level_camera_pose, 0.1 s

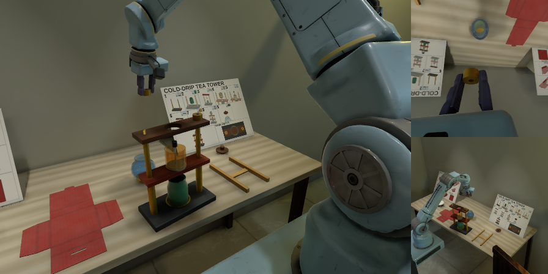R -187 152 689, -18 97 16, -64 0 -77, 27. Camera 477, 0 40 92, 100 1 0
R453538422482597516436500423027

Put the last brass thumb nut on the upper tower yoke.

R453529412481597515439500421000
